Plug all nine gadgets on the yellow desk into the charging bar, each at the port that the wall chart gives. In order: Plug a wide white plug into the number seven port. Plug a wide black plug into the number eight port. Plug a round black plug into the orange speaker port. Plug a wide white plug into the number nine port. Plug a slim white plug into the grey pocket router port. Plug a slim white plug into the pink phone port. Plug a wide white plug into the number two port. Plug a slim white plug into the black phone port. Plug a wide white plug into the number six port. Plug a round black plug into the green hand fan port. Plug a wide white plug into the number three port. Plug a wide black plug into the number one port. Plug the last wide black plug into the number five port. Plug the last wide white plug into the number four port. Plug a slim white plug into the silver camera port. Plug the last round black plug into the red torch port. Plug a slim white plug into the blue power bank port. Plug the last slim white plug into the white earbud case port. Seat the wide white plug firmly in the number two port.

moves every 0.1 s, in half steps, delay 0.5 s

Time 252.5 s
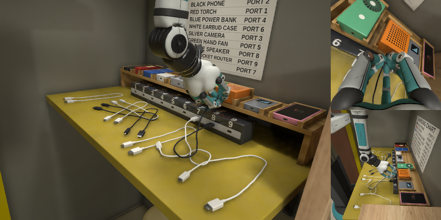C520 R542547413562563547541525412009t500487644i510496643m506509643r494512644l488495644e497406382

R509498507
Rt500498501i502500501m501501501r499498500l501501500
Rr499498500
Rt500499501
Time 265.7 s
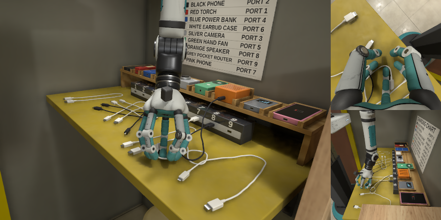C520 R502568363498587452443539572043t500471646i528491646m517524646r483524646l472491647e496412390

R500482502l501500500
R508470503500502502500l500501500
R512464499500504504500l500501500
R508474499l500500499
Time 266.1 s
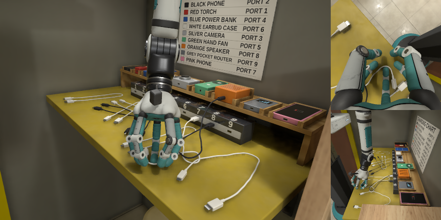C520 R498568357498587452443539572043t500471646i528491646m517524646r483524646l472491647e497411387

Rl500499500
hold
hold
R526488481499506508500t500502500i498501500m498498500r501498500l502501500
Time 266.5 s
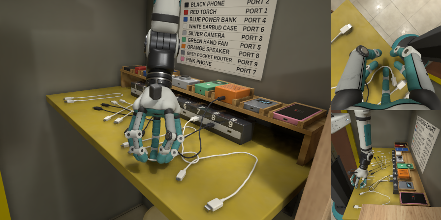C520 R499563358497587451443538573043t500471646i528491646m517524646r483524646l473491647e496406386

R553478462498514516500t500505498i493502497m496494497r504494497l508503497
R568478449500518522500t500501500i499500500m499499500r501499500l502501500
R575484444499520524500t500502501i498501501m499498501r502498501l502501501
R575498446499520524500t500508497i489503496m493491496r506491496l511504495
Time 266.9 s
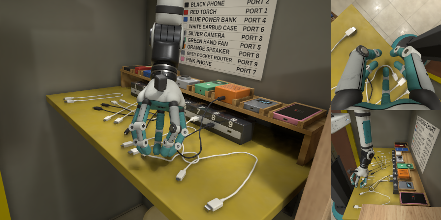C520 R500561358496587451443538573043t500471646i528491646m517524646r483524646l472491647e496405386

R568512451501520524500t500499501i501500501m501501501r499501501l500500501
R563520455500520522500t500499501i501499501m501501501r499501501l498499501
R560524454500518520500t500497502
R546520463500514514500m501501501
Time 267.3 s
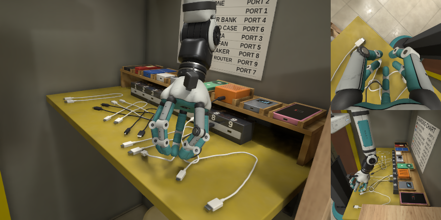C520 R513557347477585452448531580037t500473646i525492646m515521646r485521646l476492646e498406374

R533514474499510508500l499500500
R518506486500506504500
hold
R498498500
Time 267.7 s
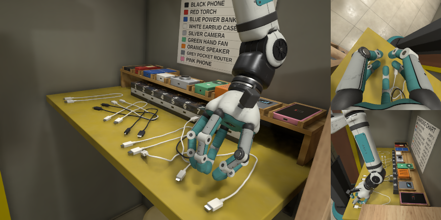C520 R527561337455579458456522587034t500475647i523492646m515520647r485520646l477492647e502425365

hold
hold
hold
hold
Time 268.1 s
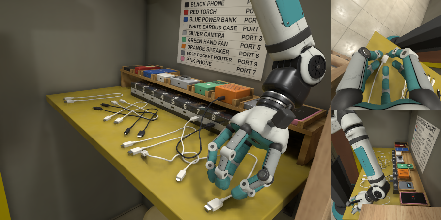C520 R532563334449577461460519590034t500475647i523492647m515520647r485520647l476492647e502434361

R498498502
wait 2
R494504501
R490512501500502500500
R488520501
R488524501498502500500
R492520501
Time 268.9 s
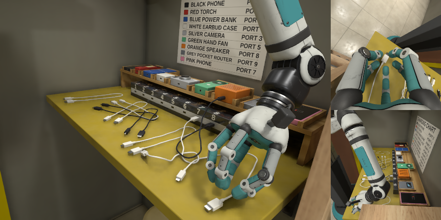C520 R532563334449577461460520590034t500475647i523492647m515520647r485520647l476492647e502434362

R498512502t500502500i498501500m499498500r501499500l502501500
R503512506t500506500i495502500m497496500r503496500l505502500
R507516509t500509500i492503500m495493500r505493500l508503500
R505514507t500508500i490504500m493491500r504492501l508504501
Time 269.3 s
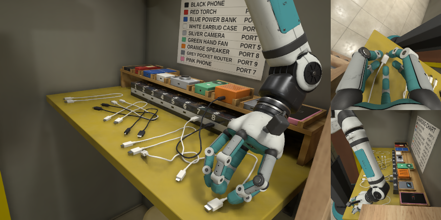C520 R530568334449576461461520590034t500475647i523492647m515520647r485520647l476492647e502437362

R500510502t500506500i494502500m496495500r499497502l501503502
R498508500t500504500i495502500m497496500r498497502l500503502
Rt500505498i495502497m496495497r498497499l501503499
R496506500i494502497r498497499l501503499
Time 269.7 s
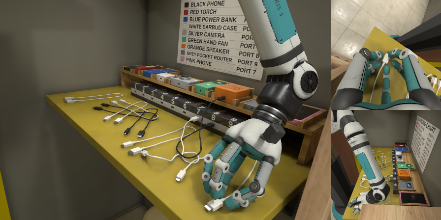C520 R531570335449576461461520590024t500480647i520493647m513517647r492516645l484492645e502442362

R496506500t500506497i493502496m494494495r500495498l503504498
Rt500507497i494502497m494493495r500495498l504504498
hold
R496504500l503504498
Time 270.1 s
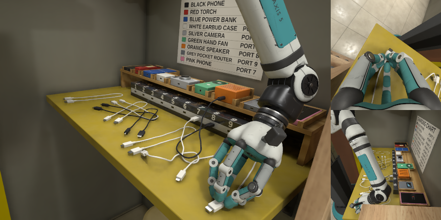C520 R532571336449576461461520590011t500486647i512496647m509511647r496510645l491494645e502443363

hold
Rt500501500i502500502m499501500r496501503l496501502
Rm499500500r495502502
R496500500t500505498i497501499m495496498r498498500l501503500
R496496500t500508496i493502496m493493495r500495498l504504498
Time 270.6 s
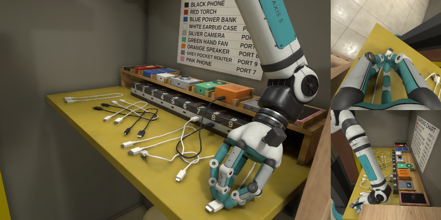C520 R532572336449576461461521590009t500487647i509497645m509510646r497509644l492495644e502444363

R496490500
R496484500
R496476498t500505497i496501498m496495497r501496498l504502498
R496470498t500504498i498501499m497497498r500497499l502502499
R496468500
R496470500m497496498r501497499
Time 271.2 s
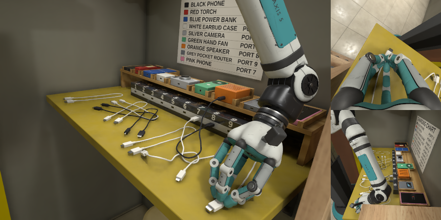C520 R532571336449576461461520590008t500488647i508497645m508510646r495510645l491496645e502442363

R496480500t500505498i497501498m496495497r502496498l504502498
Rt500506497i496502497m496494496r502495497l505502497
R498498500t500507497i495502497m495493496r503494497l506502497
Rt500507496i494502496m494492495r503493496l507503496
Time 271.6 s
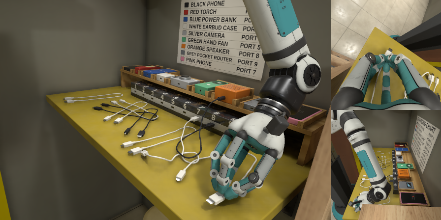C520 R532565336449576461461520590008t500488647i508497645m507510646r494510645l490496646e502436363

Rt500507496i493502496r504493496
Rt500501500i502499502m499499500r498501501l498500501
R496498502t500503498i499500500m498497498r500498499l502501499
R487496509500504500500t500507497i495502497m495493496r503494497l506503497
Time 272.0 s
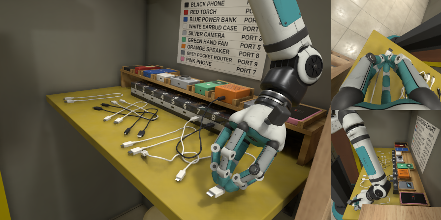C520 R532563335449576461461520590008t500488647i508497645m507510646r495510645l491496646e502434362

R476494519502508500500t500502499i501500500m499498499r500498500l501500500
R458494533502512500500i501500501m499499500
R447492544500518500500
R451490543500524500500
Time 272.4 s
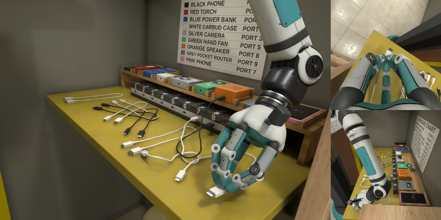C520 R532563336449576461461520590009t500487647i509497646m508510647r494510646l490496646e502434363

R460492534500528500500
R471494523500532500500
R480496516502536500500
R482496514502538500500
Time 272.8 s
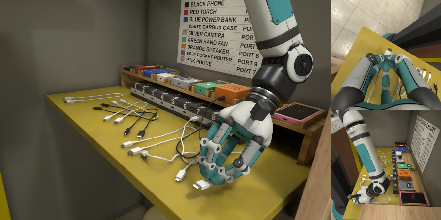C520 R524562342445576466470520593009t500487648i510497646m508511648r493510647l489496647e502429365

R480494514500538500500
R478494516500536500500
R476494519500536500500
R473496525500536500500
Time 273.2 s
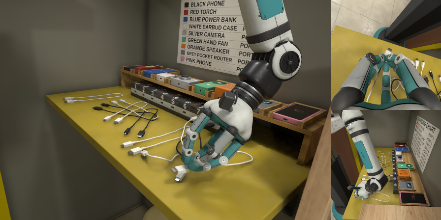C520 R517561349439577480493520598009t500487648i510497647m508511648r493510647l489496647e502426363

R473496527502536500500
R477496526502536500500
R483494522500536500500
R492496519500536500500
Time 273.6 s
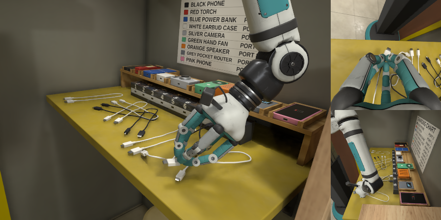C520 R513560353436577498521520596009t500487648i510497647m508511648r493510647l489496647e502424359

R498496516500536500500
R503496512502536500500
R507496509502536500500
R510496503500536500500
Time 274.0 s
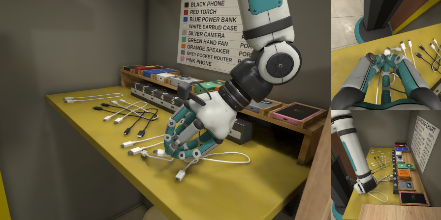C520 R508560359438577515546520587009t500487648i510497647m508511648r493510647l489496647e501421355

R510496501500536500500
R512496501500538500500
R514496498500538498500
R517496492500536498500
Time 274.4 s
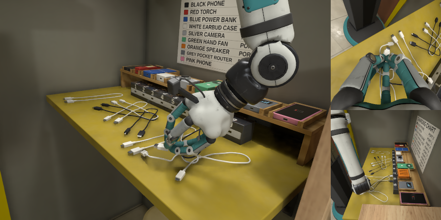C520 R509559363444576532568520571009t500487648i510497647m508511648r493510647l489496647e500420350

R519496490500536500500r501498500
R524496487500536500500
R528498487500536500500
R531498491500536498500r501497499
